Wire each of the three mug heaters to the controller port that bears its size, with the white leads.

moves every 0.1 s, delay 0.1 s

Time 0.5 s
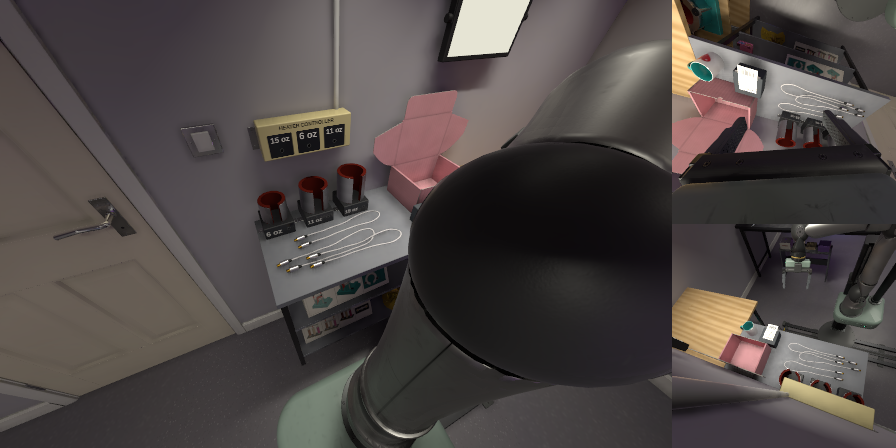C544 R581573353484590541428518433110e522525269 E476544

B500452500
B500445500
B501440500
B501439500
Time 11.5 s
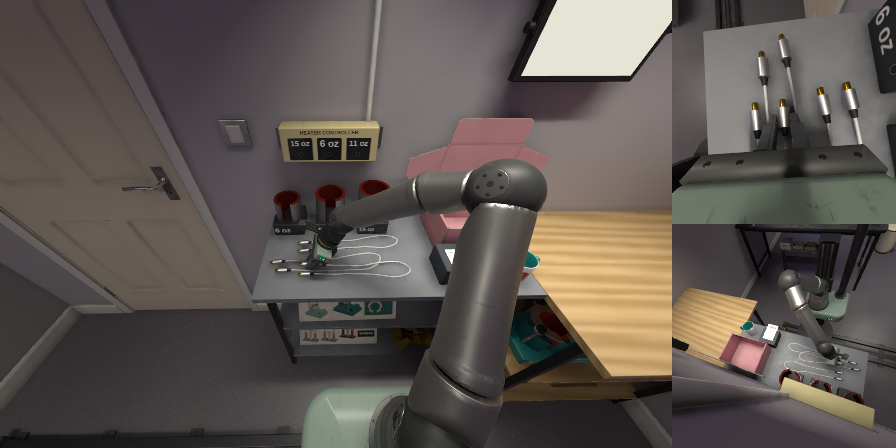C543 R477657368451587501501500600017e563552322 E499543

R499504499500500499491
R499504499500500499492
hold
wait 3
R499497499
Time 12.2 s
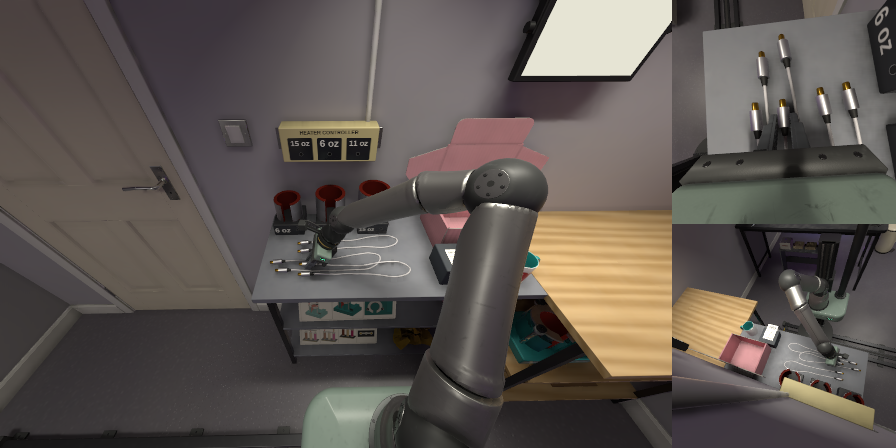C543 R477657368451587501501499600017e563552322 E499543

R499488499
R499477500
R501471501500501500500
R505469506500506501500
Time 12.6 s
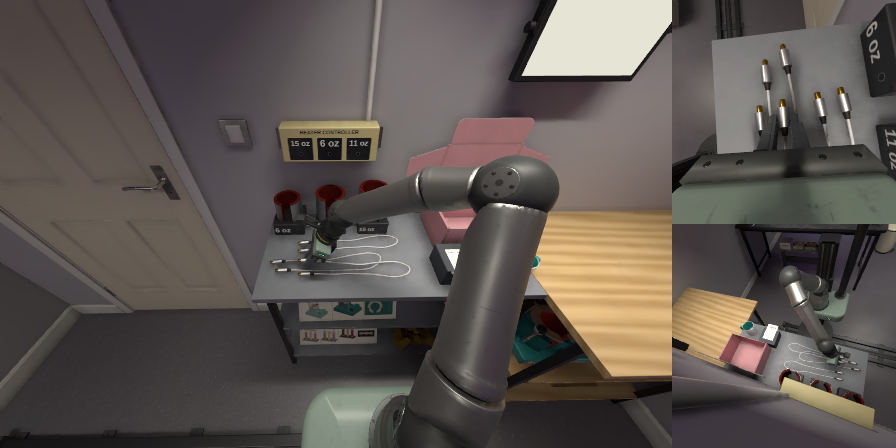C543 R477651367452588501501499600017e563550319 E499543

R510470512500511501500
R516473519499517500500
R520475525499523500500
R523476527500525500500
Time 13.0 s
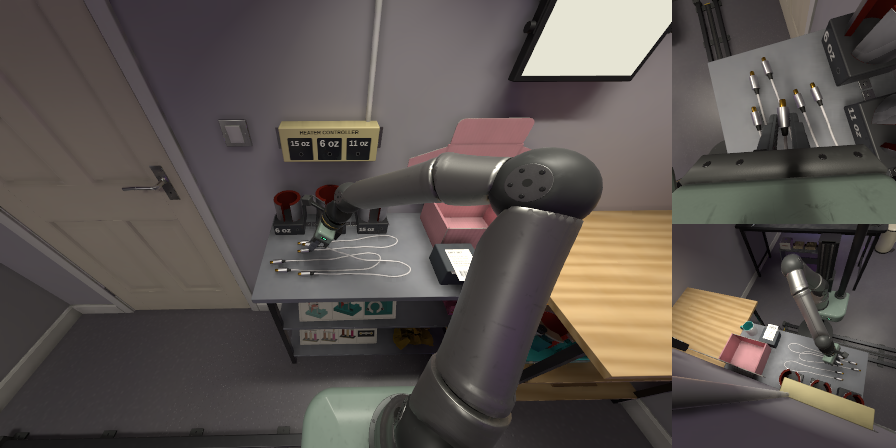C543 R483638374452587511522500597017e563543309 E499543

R525478526501525500500
R530482521501526500500
R535487515500526500500
R541493509500526501500
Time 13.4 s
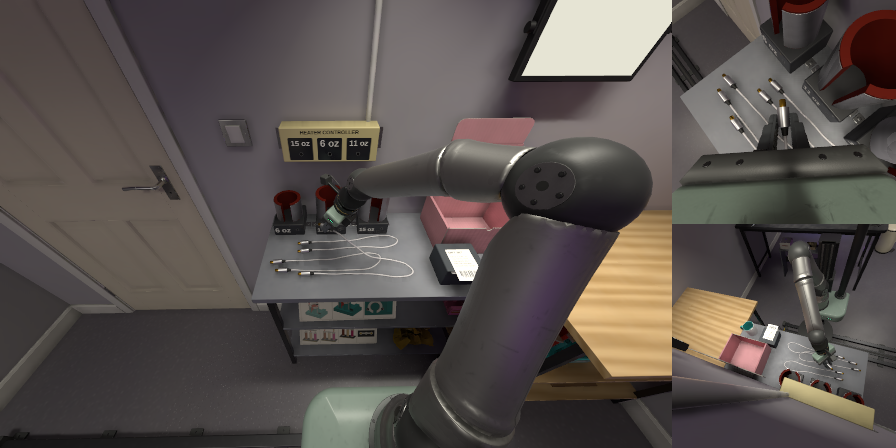C543 R495629384460587529558500581017e557535299 E499543

R546498504500526500500
R549500501500526500500
R547503500500525500500
R545511500500523500500
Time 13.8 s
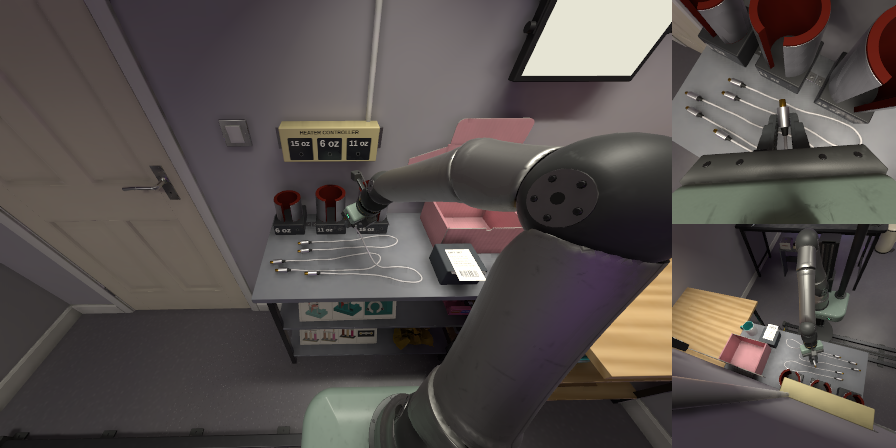C543 R516628386474587542586501552017e552530288 E499543

R541520499500521500500
R537529498500519499500
R533536497500518499500
R530537499500516500500
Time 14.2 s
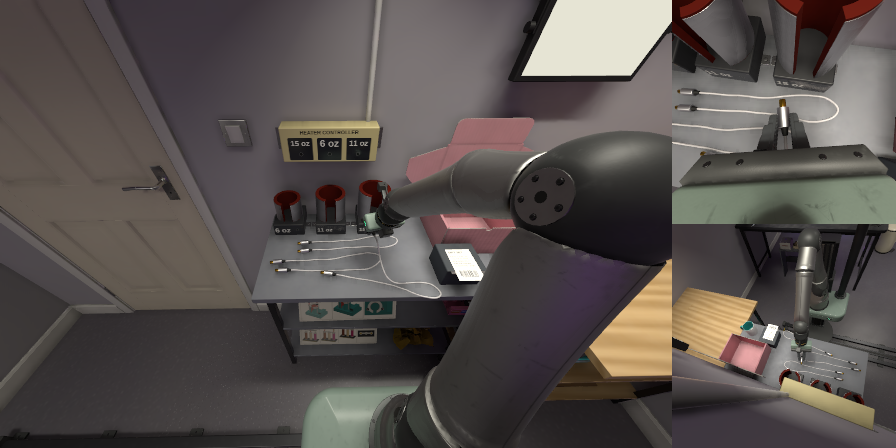C543 R533638385488587549597501523017e550530287 E499543

R527534501500514500500
R519525507499510499500
R511515513500506499500
R506507514500503500500
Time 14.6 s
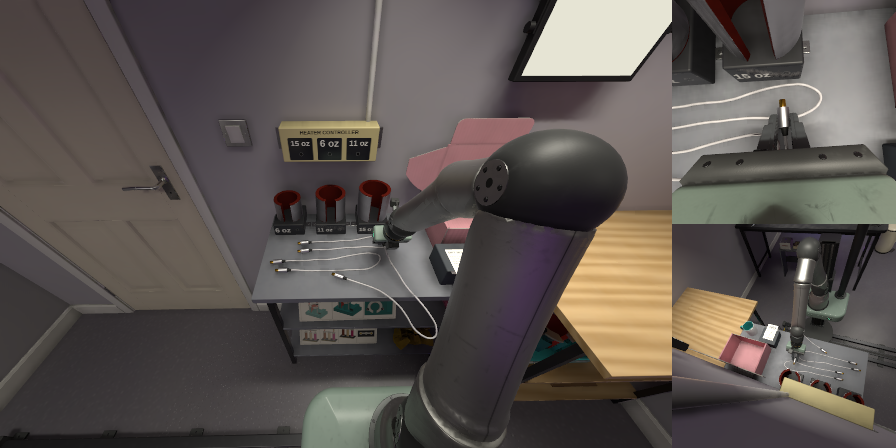C543 R543651387497587549600501504017e548533296 E499543

R502502510
R500500505
R499499502
hold
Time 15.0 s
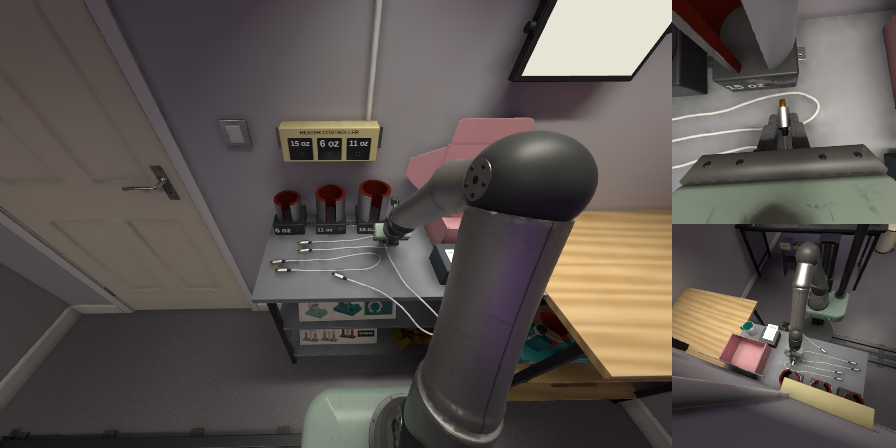C543 R544652391498587549600501502017e548535301 E499543

hold
hold
hold
hold
R499500500
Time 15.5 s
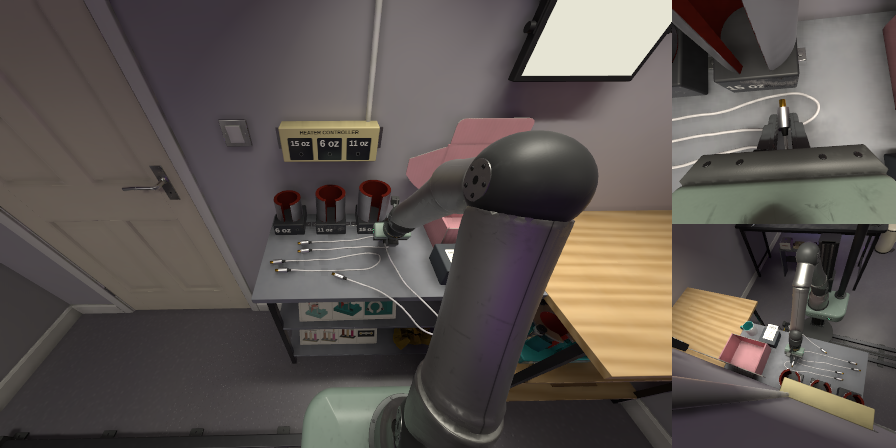C543 R544652391498587550600501502017e547535301 E499543

hold
hold
hold
R500500503
R500501506500501499500
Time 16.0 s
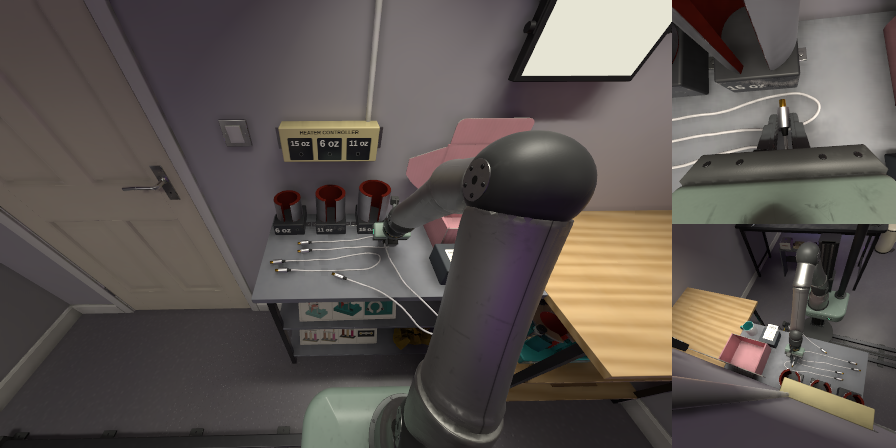C543 R544652391498587550600501502017e547535301 E499543

R500501510
R500500512
R501500511501500500500
R500500509
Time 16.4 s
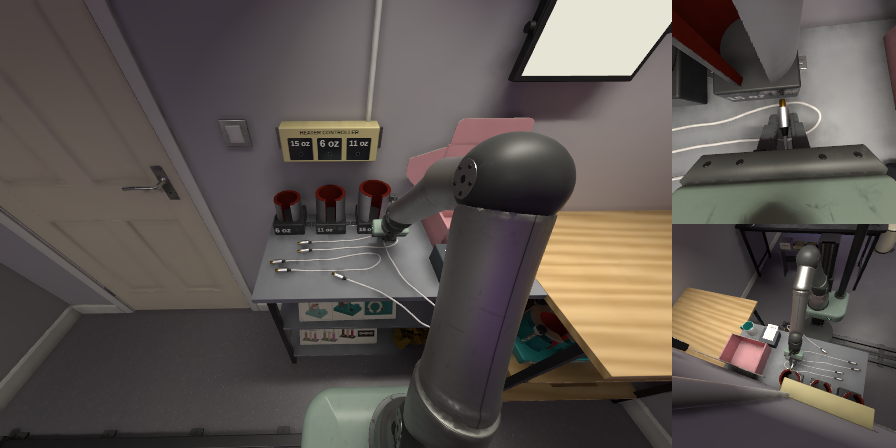C543 R544652396499587550600500502017e546536303 E499543

R500500507
R500500504
R499500503
hold
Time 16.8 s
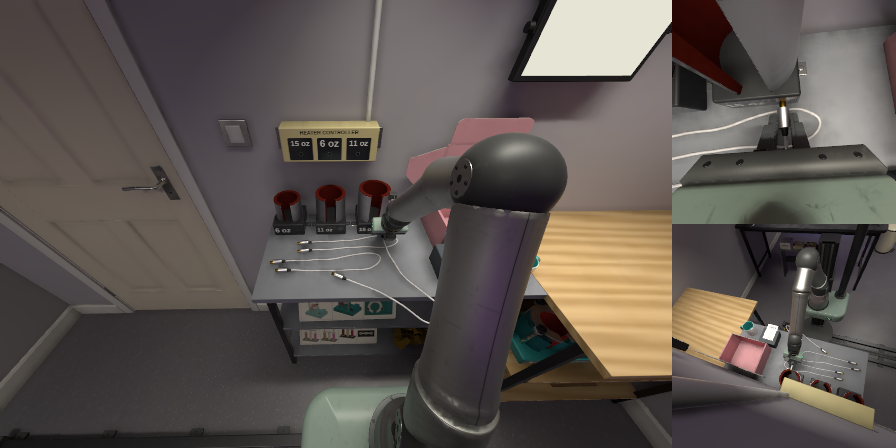C543 R544652398499587550600500501017e546537305 E499543

hold
R499500505
R499500508
R499500510
R499500511
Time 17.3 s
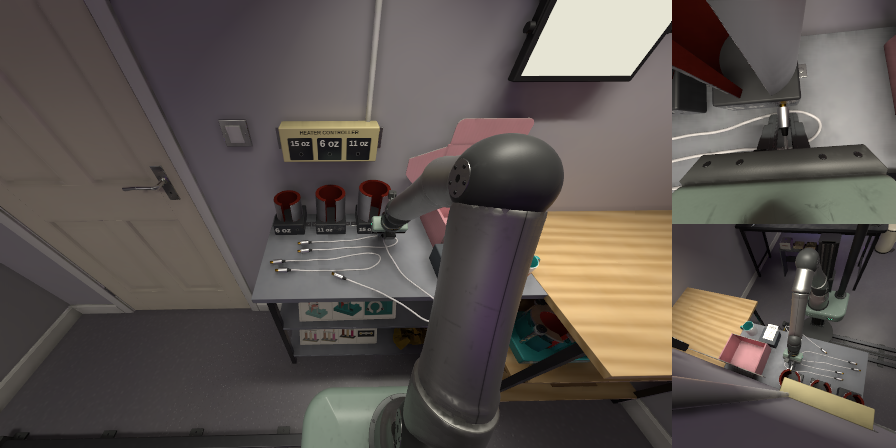C543 R544652399499587549600500501017e546537306 E499543

R499500511
R499500508
R499500508
hold
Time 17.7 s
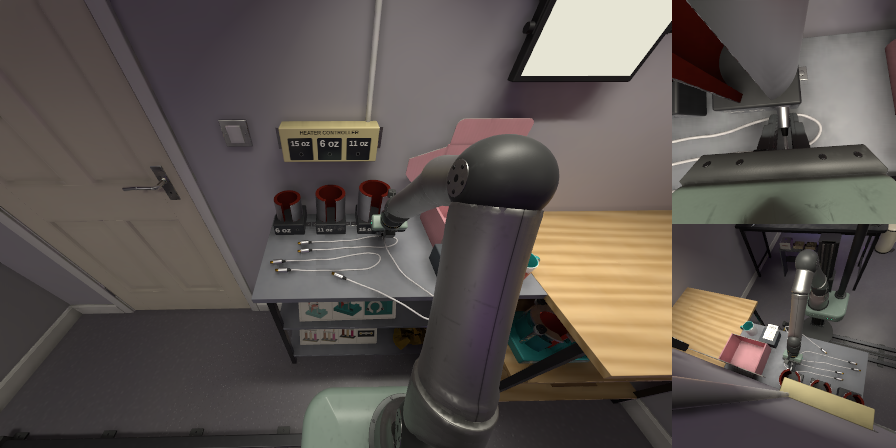C543 R544652401499588548600500501017e547538308 E499543

hold
R499500503
R499500499
R499500498
hold
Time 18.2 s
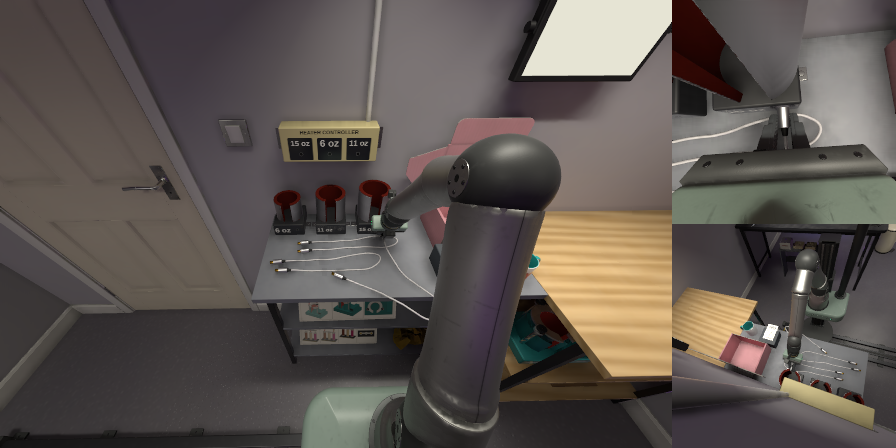C543 R544652400499587550600500501017e546538306 E499543

hold
R500500500500500500500
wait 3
R500500500500500500513
hold
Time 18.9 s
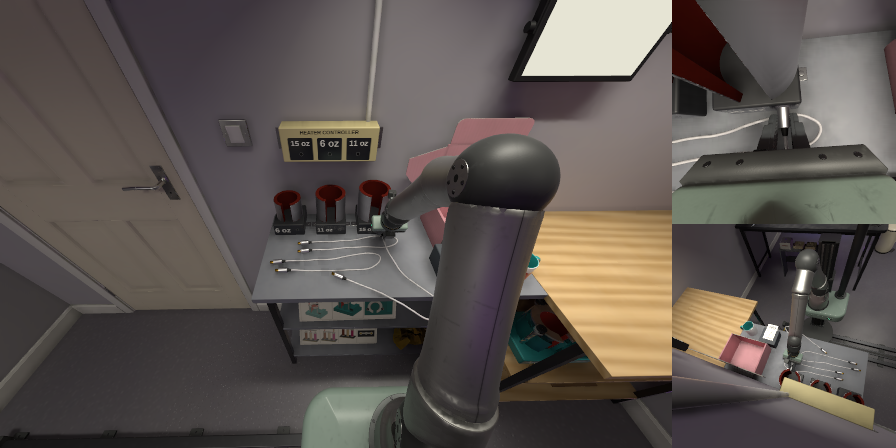C543 R544652400500587550600500501017e546538307 E499543

hold
hold
R500498499
R499494498
R498489496500499500500
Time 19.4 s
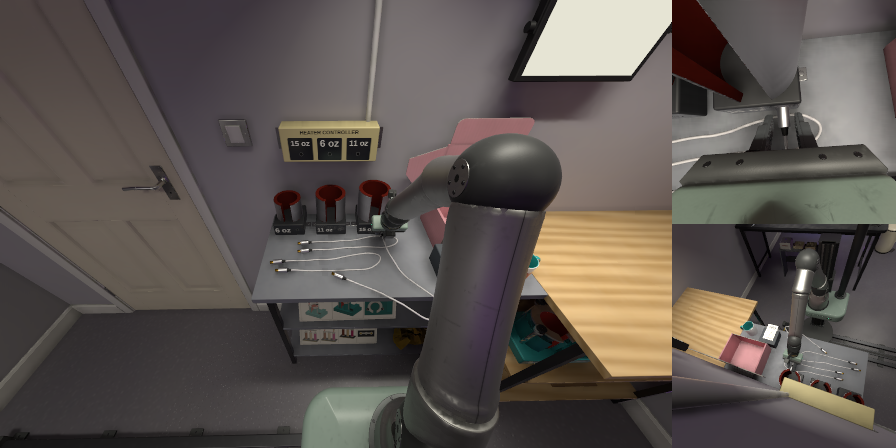C543 R544652400500587550600500501030e546538306 E499543

R497483493500498500500
R493480488500494500500
R486481481499487500500
R481484474499481500500
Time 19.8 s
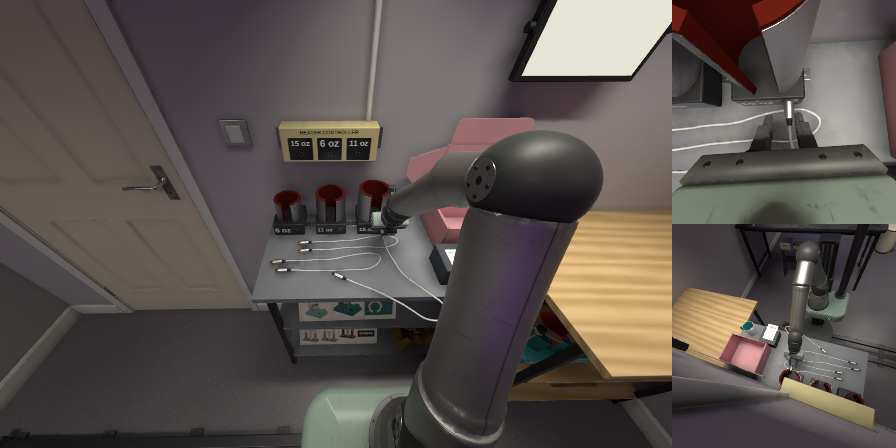C543 R541644396496587550600500509030e548534300 E499543

R476487470499477500500
R473489468499475500500
R473491467499475500500
R474493467499474500500
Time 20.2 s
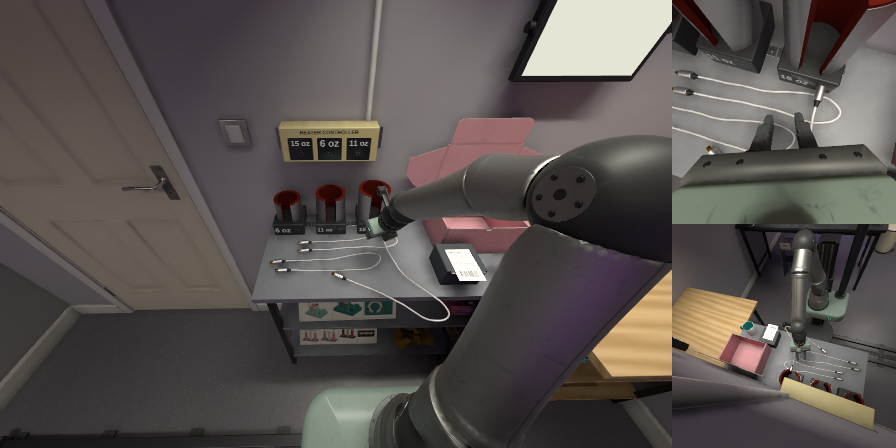C543 R531638382480587545591499542030e555531288 E499543

R474498468499474500500
R475502469499474500500
R476504469499474500500
R478505470499475500500
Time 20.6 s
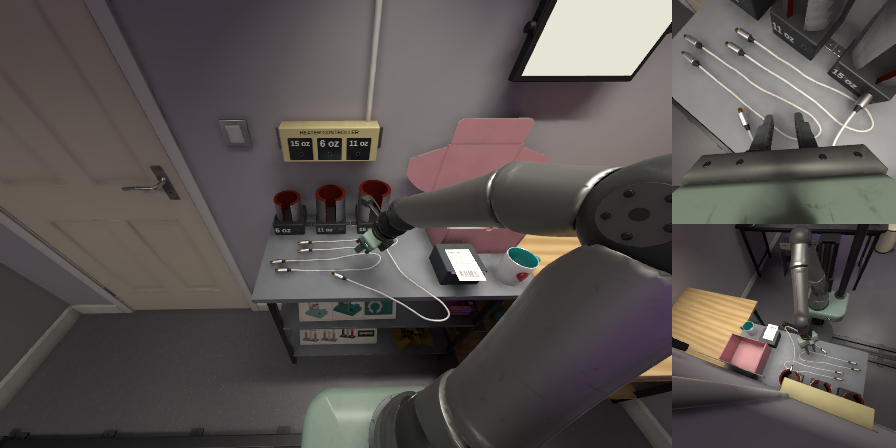C543 R520638368466588533567499574030e561530281 E499543

R480506472499478500500
R482507476499482500500
R486509481499488500500
R490509487500494501500
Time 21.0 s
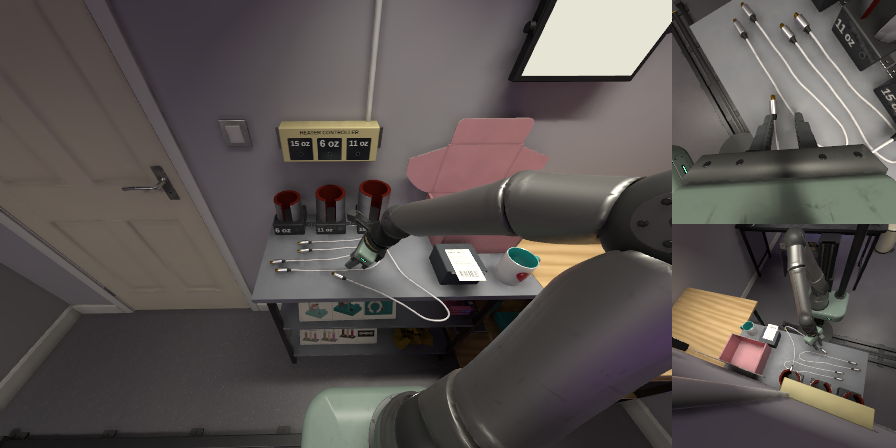C543 R511641356458589520542500591030e568533282 E499543

R494507492
R497504496
R499502498
hold
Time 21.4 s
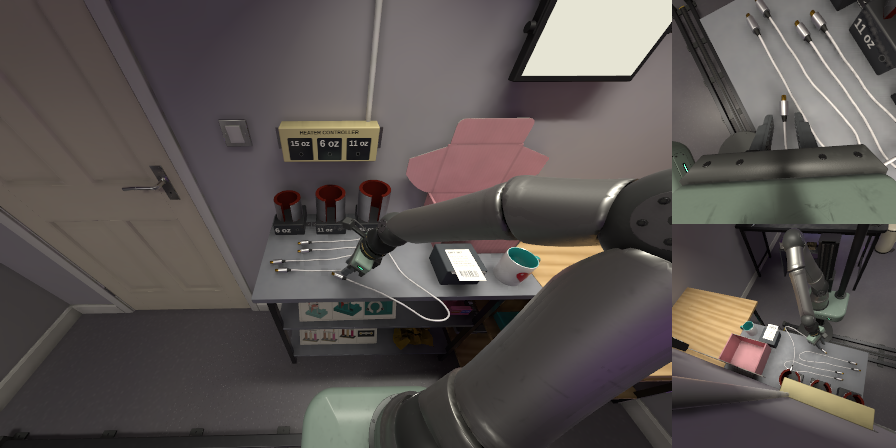C543 R509643353457588519539500592030e570533283 E499543

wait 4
R501500501
hold
hold
hold
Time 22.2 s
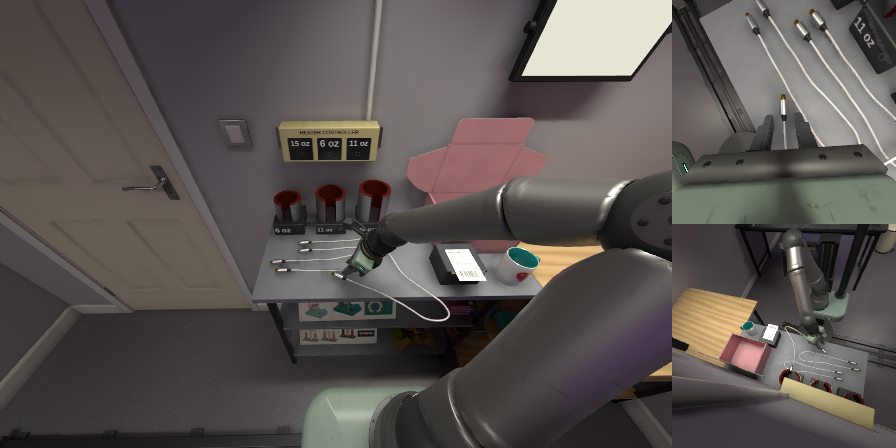C543 R509643353457588519539500592030e570533283 E499543

R497506501499501499495
R495513502499502499500
R492519504500503499500
R492523504500503499500
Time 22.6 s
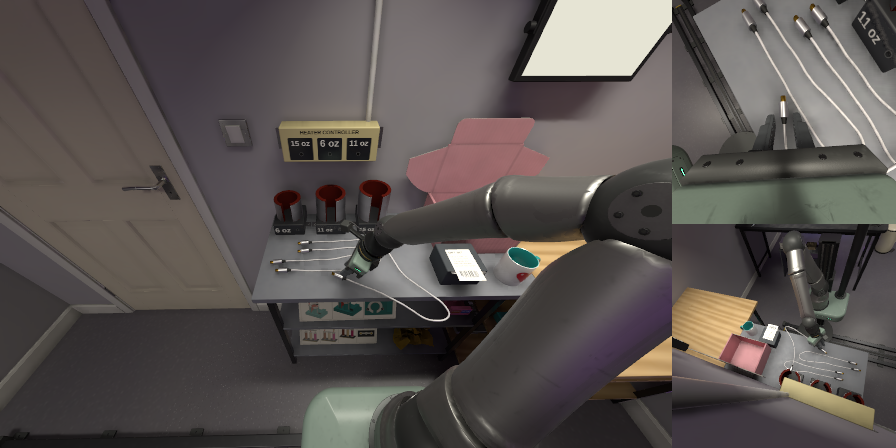C543 R508647354458589519541500591025e569534286 E499543

R493523503499502499500
R496518501
R499511500
R500506501
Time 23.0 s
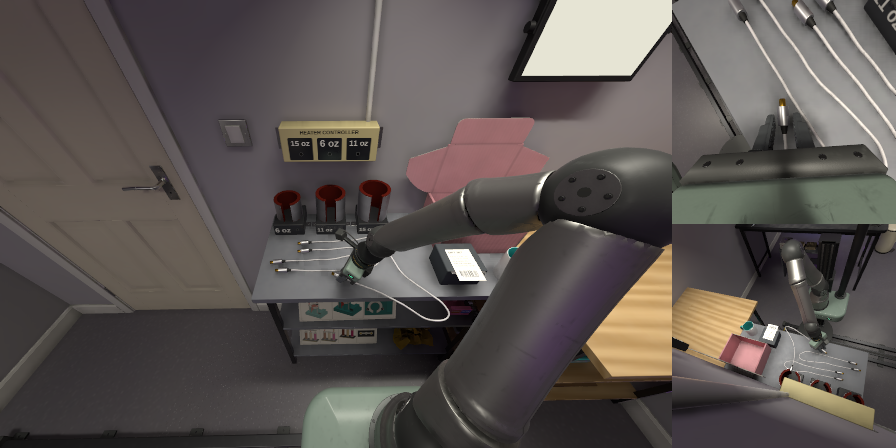C543 R505656355459589519543501590025e566537296 E499543

R500503501
hold
hold
R500500500500500500475
hold
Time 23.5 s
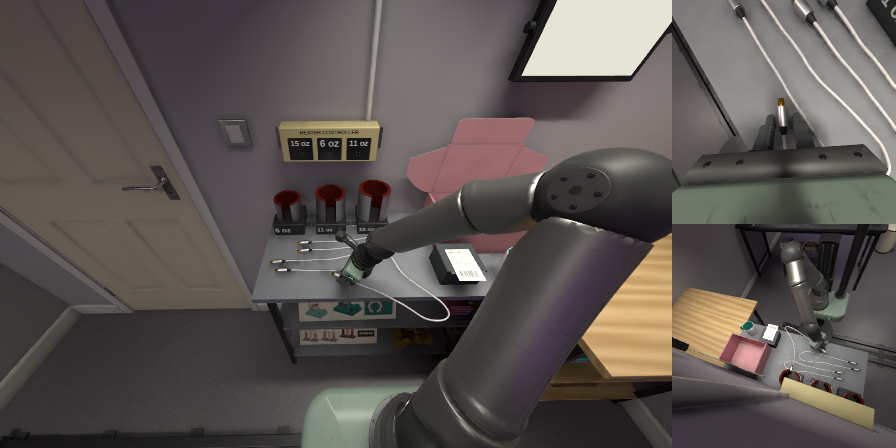C543 R505658355459589519543501590025e566537297 E499543

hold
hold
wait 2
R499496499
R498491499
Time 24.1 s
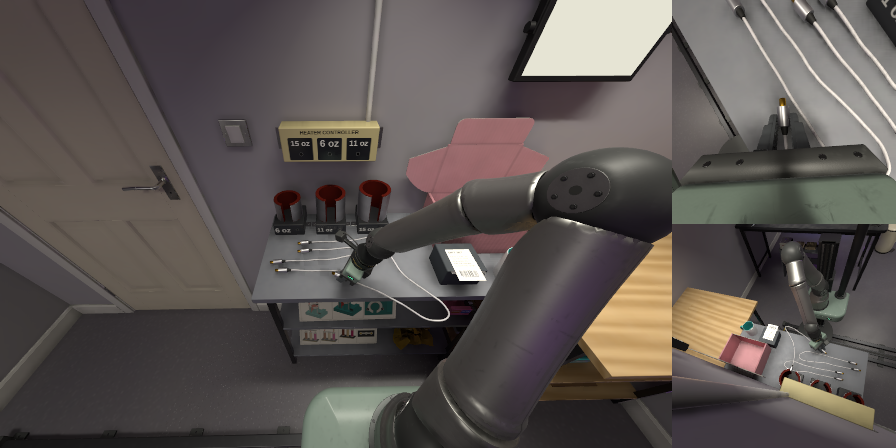C543 R505657355459589519543501590017e566537297 E499543

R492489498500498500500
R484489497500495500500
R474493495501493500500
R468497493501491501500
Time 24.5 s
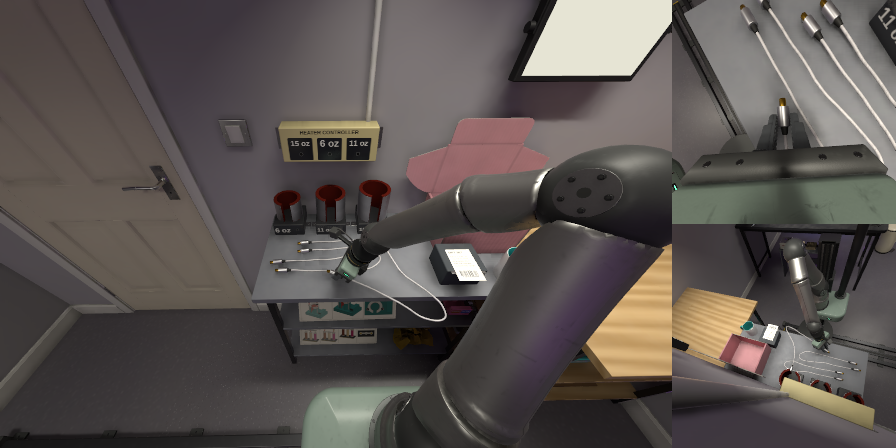C543 R500653354458589517539500592018e564536295 E499543

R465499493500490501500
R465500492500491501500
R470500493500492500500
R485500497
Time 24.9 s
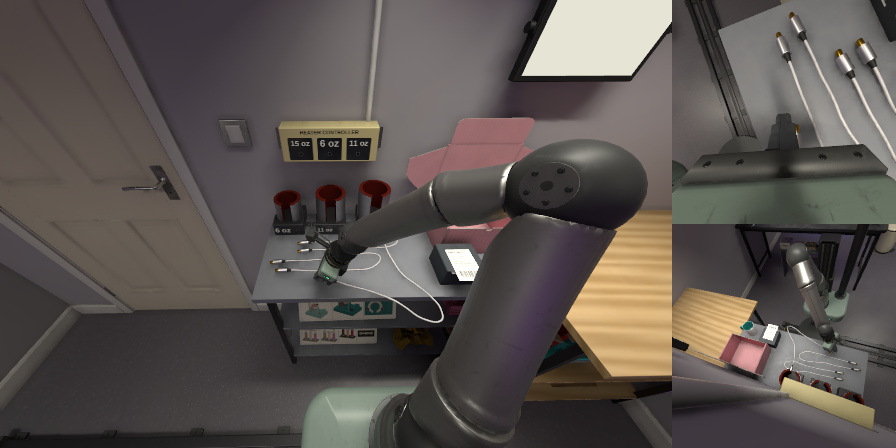C543 R484652351456589512525500597000e559537300 E499543

hold
hold
R505499500500500500530
R511497501500501500500
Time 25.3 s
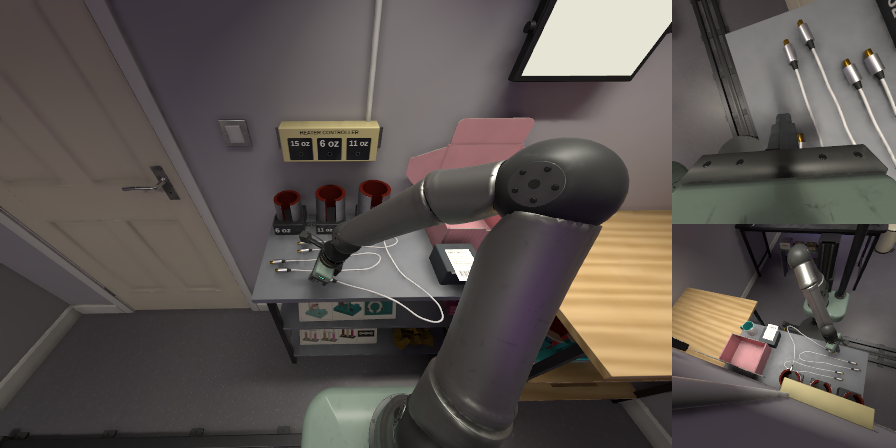C543 R483652351456589510523500597000e557537302 E499543

R520495502500502501500
R527493502500503501500
R529493502500503501500
R527494502500503500500
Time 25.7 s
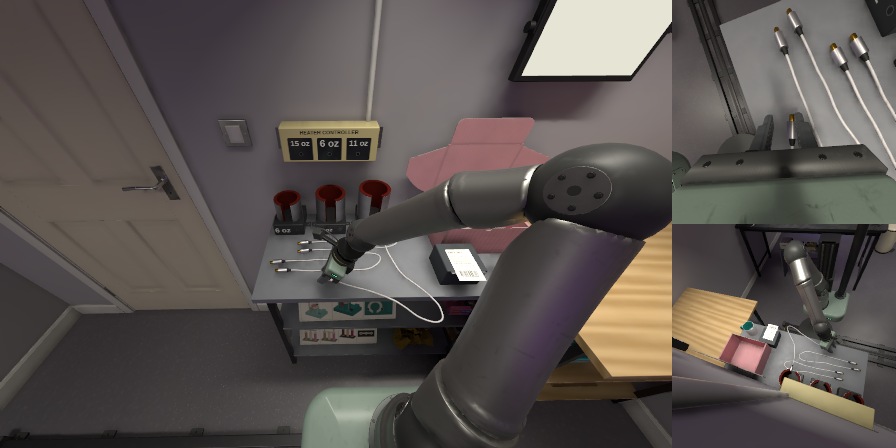C543 R492650351455589512527500596030e563536297 E499543

R520495502500502500500
R512497501
R506499501
hold
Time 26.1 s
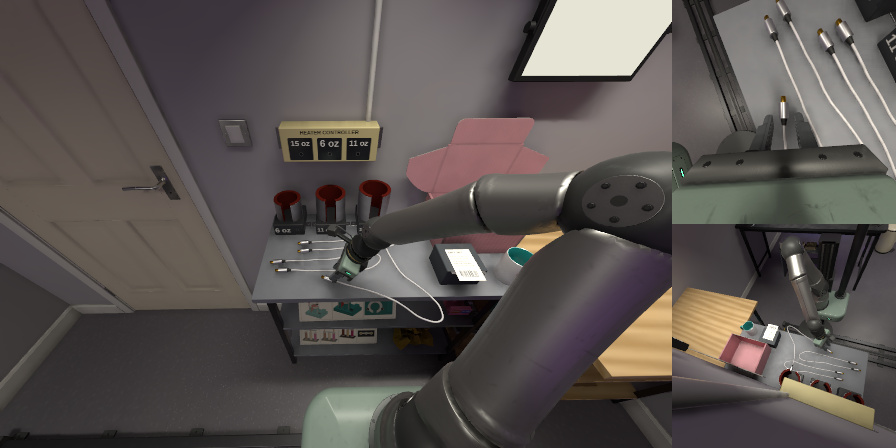C543 R500648352455588513529500596030e568536292 E499543

hold
hold
hold
R498503500500502500500
R495507500500503500500
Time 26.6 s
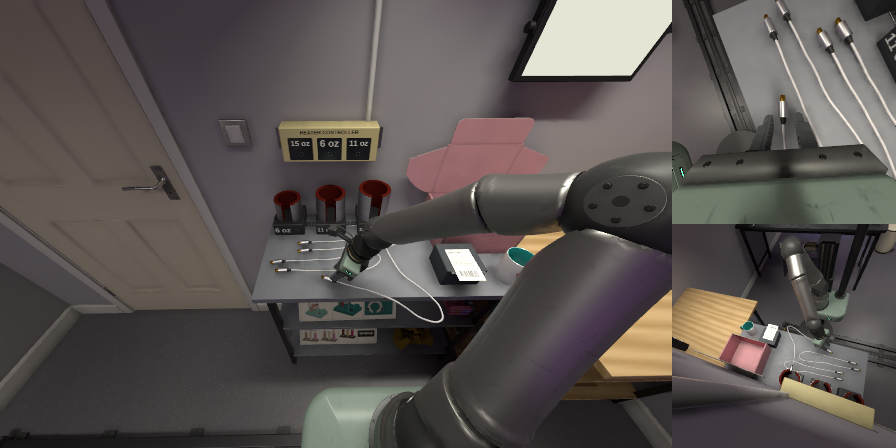C543 R500648352455588514529500596030e568536292 E499543

R493512500500503499500
R493515500500503499500
R495515500
R498513500
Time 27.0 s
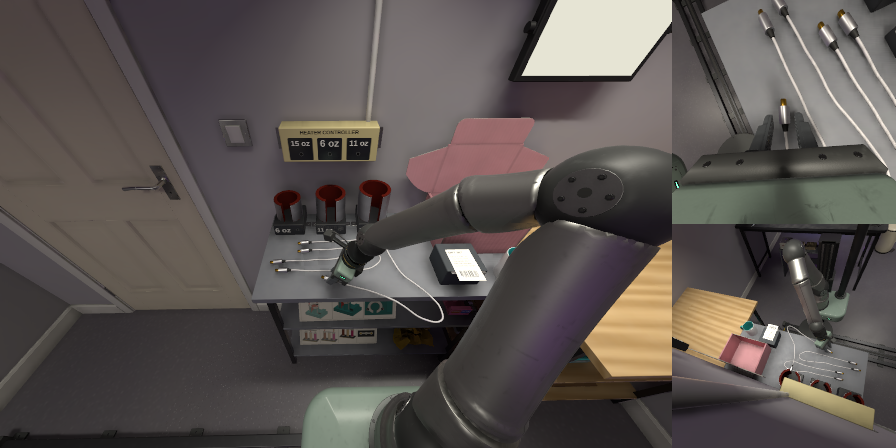C543 R497654352457589515533500594030e565536296 E499543

R499509501
R499506500
hold
hold
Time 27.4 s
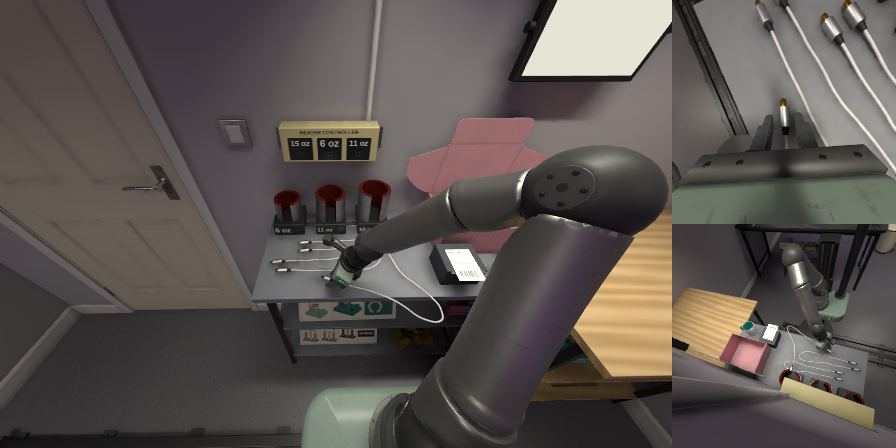C543 R496657352457589516533500594030e564538300 E499543

R500500500500501500470
hold
hold
hold
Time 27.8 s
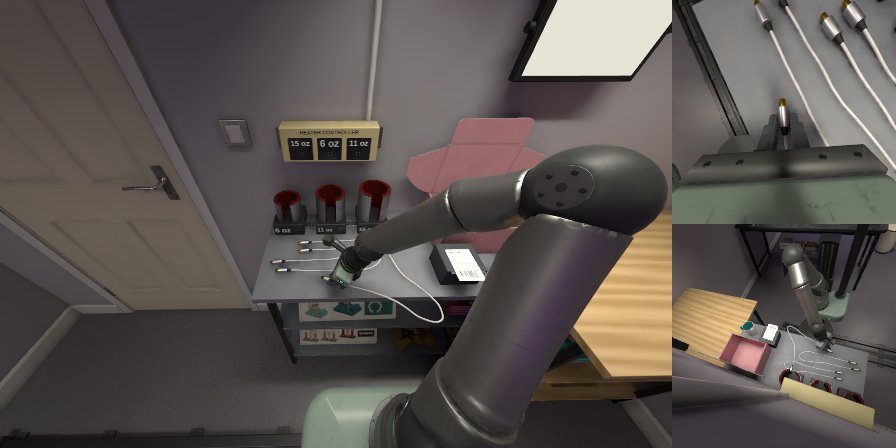C543 R496657352457589516534500594016e564538300 E499543

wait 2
R500496500
R498491500500499500500
R492489499500497500500
R484489498500496500500
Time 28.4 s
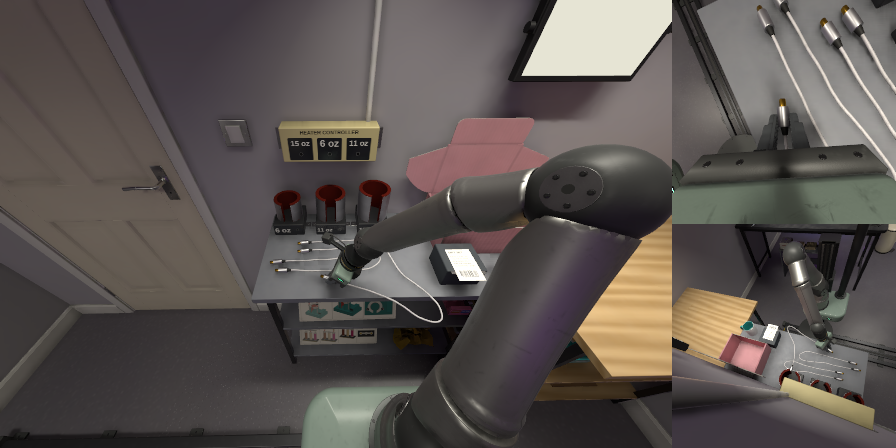C543 R496655352457589515533500594016e564537298 E499543

R475493496500494500500
R468497494500492500500
R465499495500491501500
R465500494500490501500
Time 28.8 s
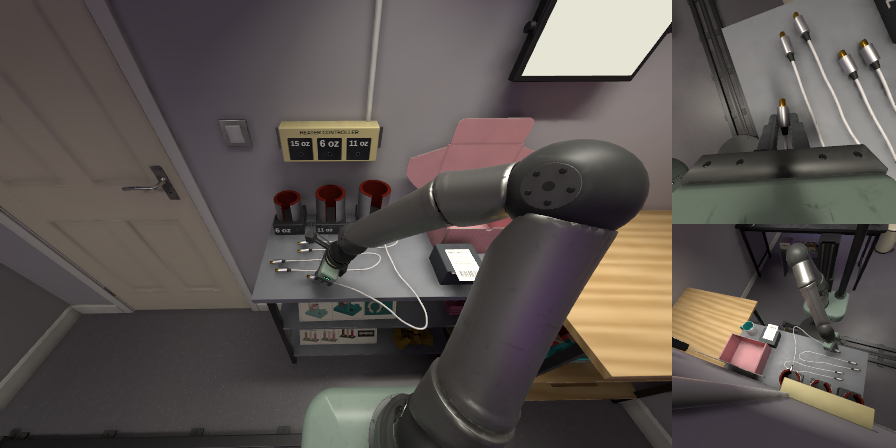C543 R484652350455589511523500597016e559537300 E499543

R466500494500491501500
R466500494500491501500
R471502495500492500500
R478505497500494500500
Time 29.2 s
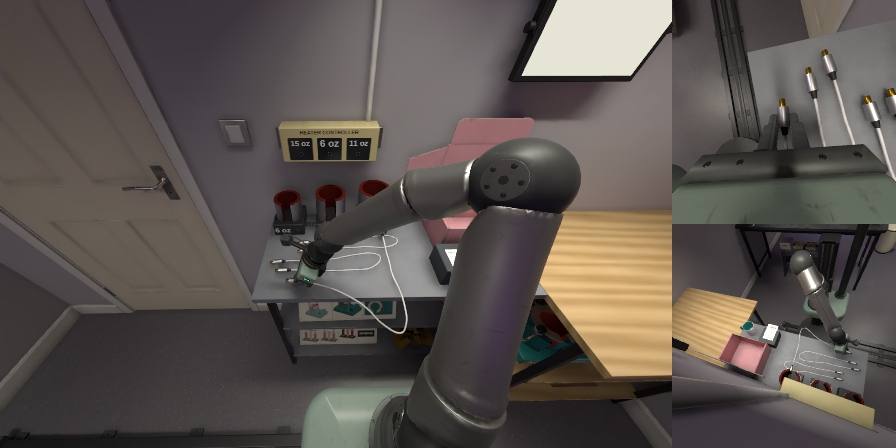C543 R469653348453588504509500600016e553539307 E499543

R487508498
R495510499500499500500
R499509499
R500506500500500500514
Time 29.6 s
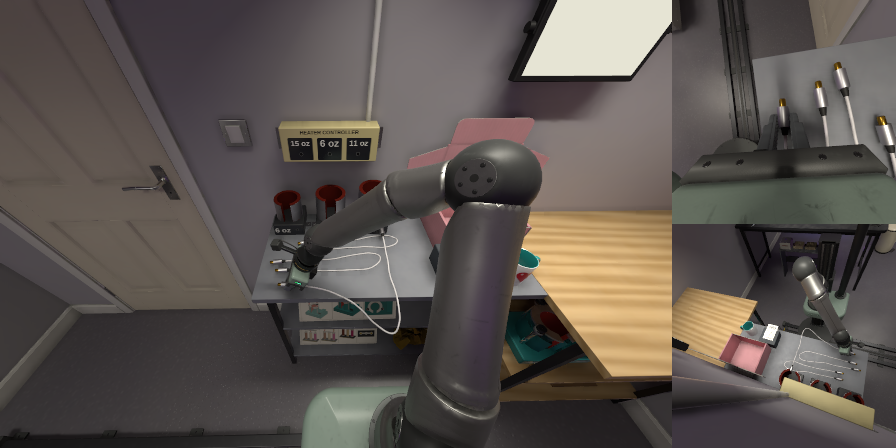C543 R464656347453588502505500600016e548542312 E499543

hold
hold
hold
hold
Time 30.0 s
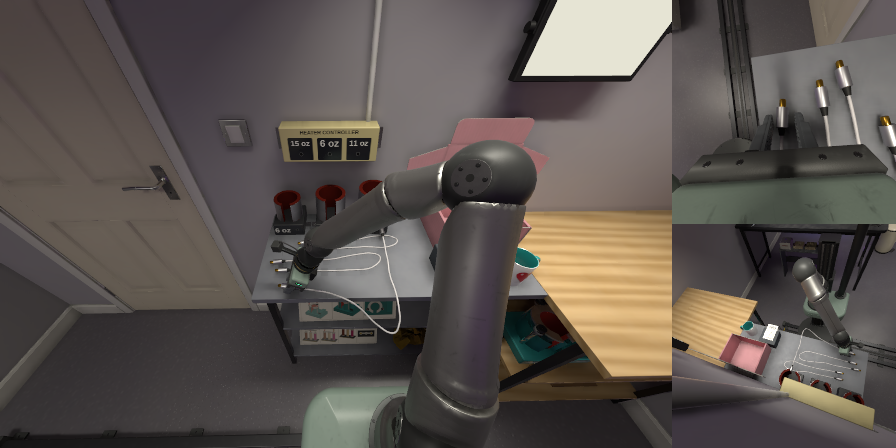C543 R464657347453588502505500600030e548542314 E499543

hold
R500495500
R500489500
R501482503501500501500
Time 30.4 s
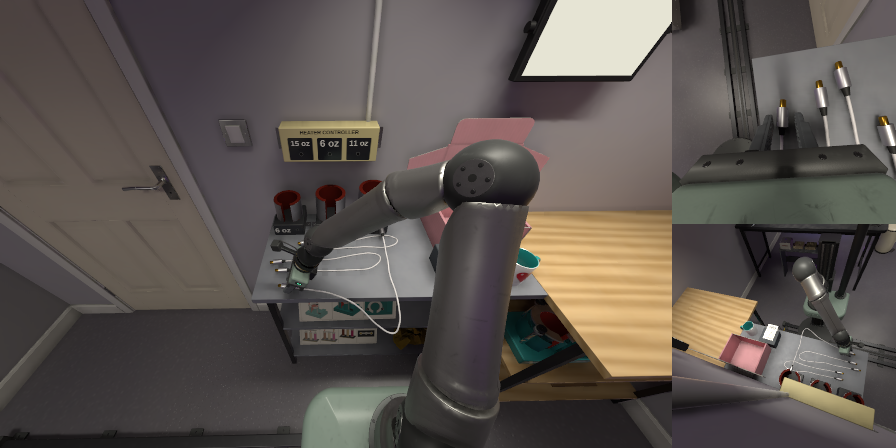C543 R464656347453588502505500600030e548542313 E499543

R503476508
R507473517502500501500
R510473526503501501500
R513476535504501502500
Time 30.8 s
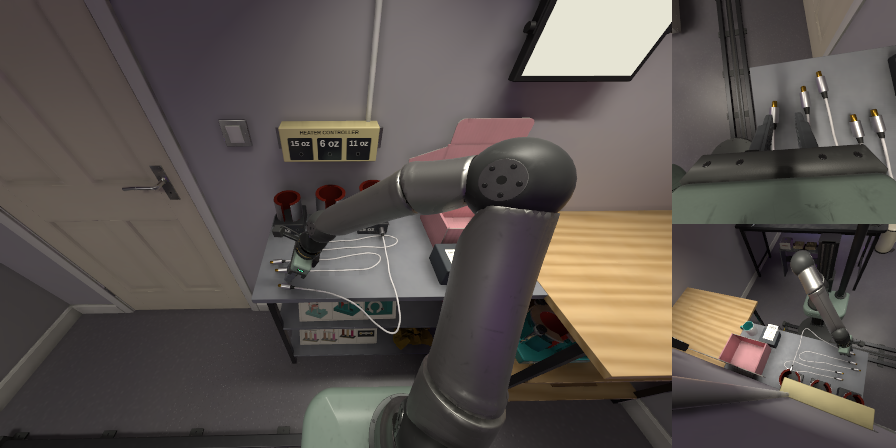C543 R466645352452588505505498600030e552539308 E499543

R515481540504501502500
R515490544504501502500
R513498545504501502500
R512503546504501502500
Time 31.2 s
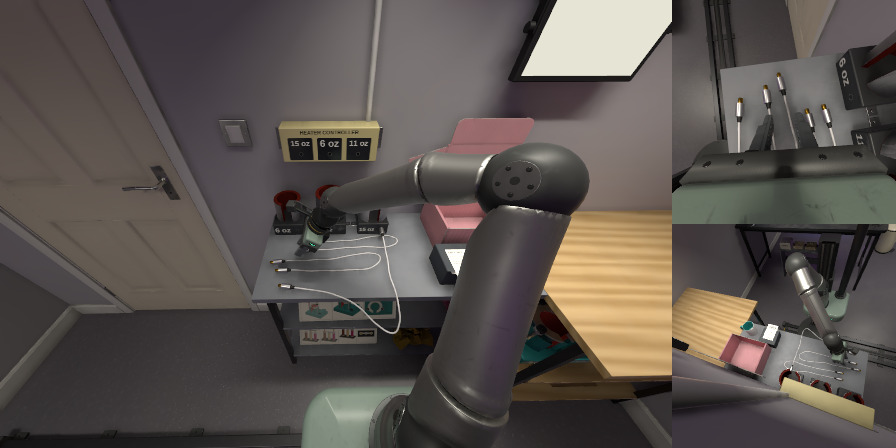C543 R473638371450586511507492599030e558541309 E499543

R512505542503501502500
R510508534502501501500
R507509525
R503508515501500500500
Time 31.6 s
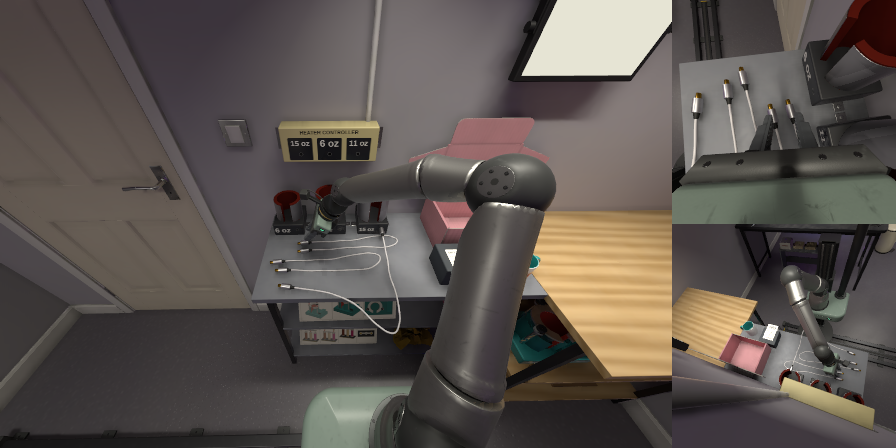C543 R477641387448584514508488599030e561549318 E499543

R502506508
hold
R501500501
hold
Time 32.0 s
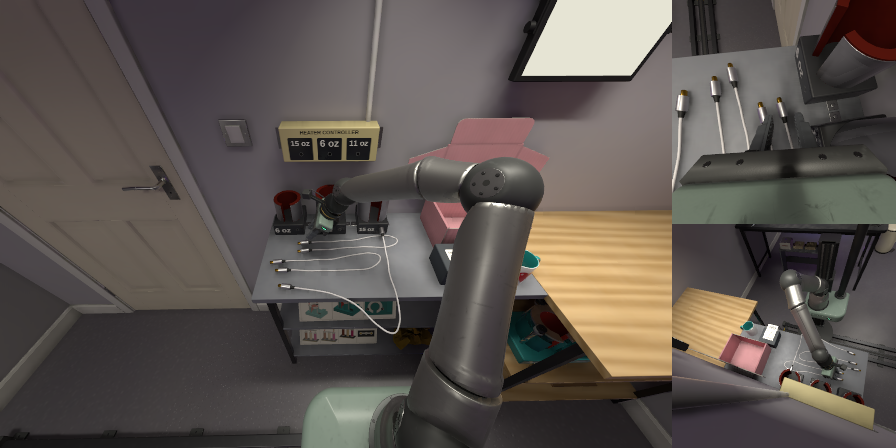C543 R478643391448584515508488599030e561552322 E499543

R500500500
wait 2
R497506500500498500500
R494512500500496500500
R491519500500495500500
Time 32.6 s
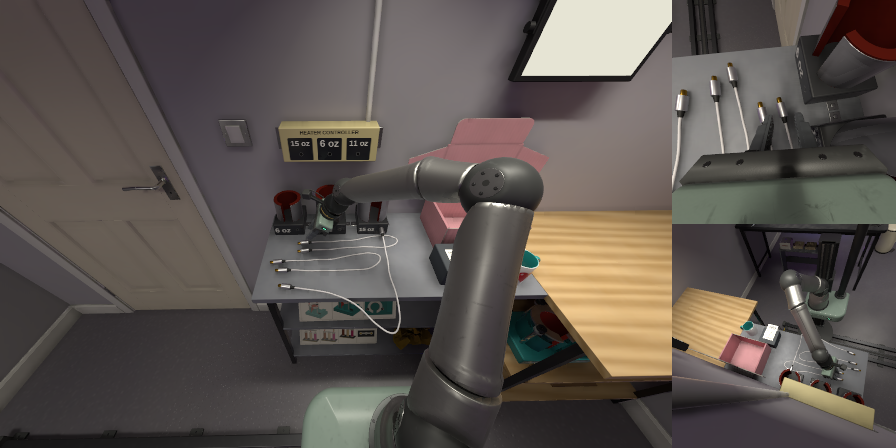C543 R478644391448584514507488599030e561553323 E499543

R490523500501494500500
R492522501
R494518501500498500500
R497512500
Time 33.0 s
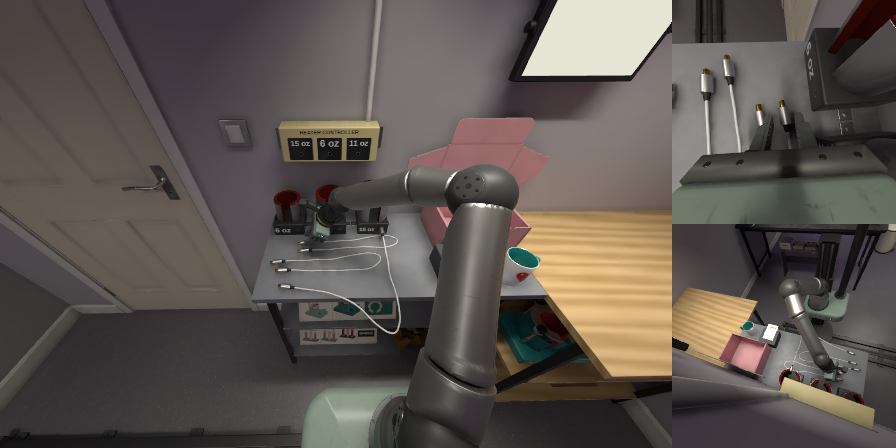C543 R474653391447584511500487599030e560559329 E499543

R499507501
hold
R500501501
R500500500500501500470
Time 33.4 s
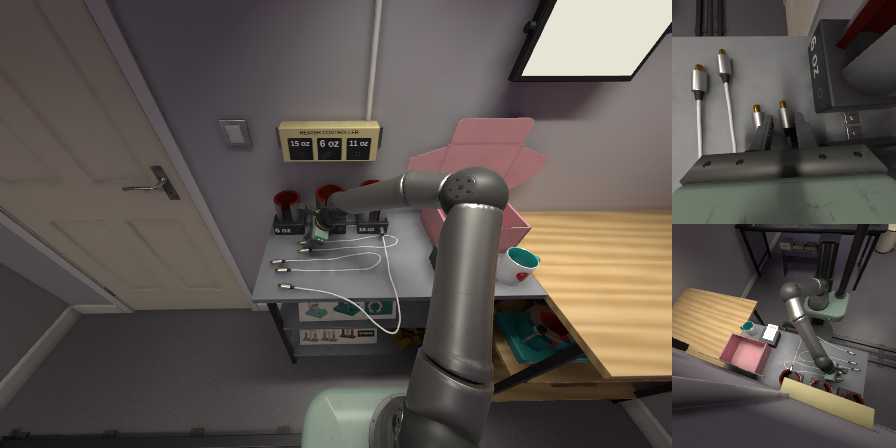C543 R473657391447584510499487599030e560561331 E499543

hold
hold
hold
R500500500
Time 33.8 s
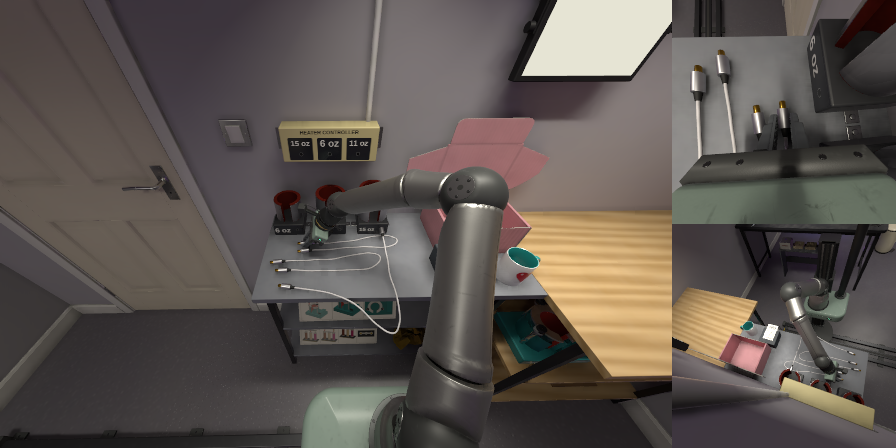C543 R473657391447584510500487599017e559560331 E499543

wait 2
R500495500
R500489500
R501481500500501500500
R502475500500503500500
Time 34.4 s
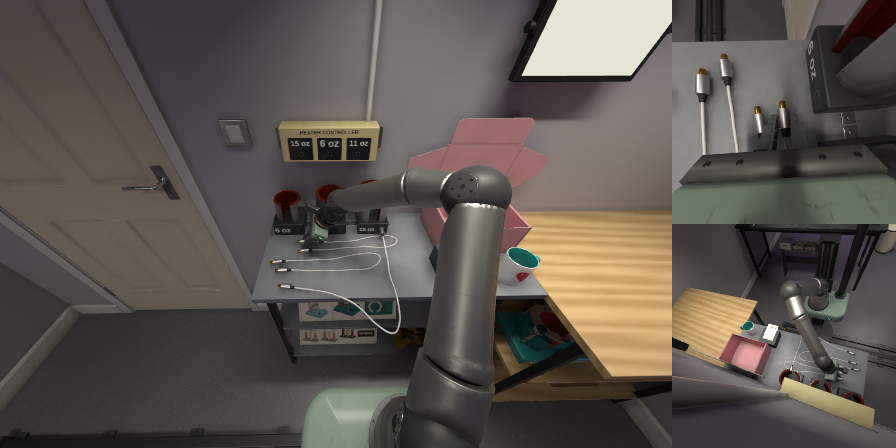C543 R473653391447584511500487599017e559559330 E499543

R506477499499509500500
R509483499499515501500
R513489498499520502500
R515493498498524502500
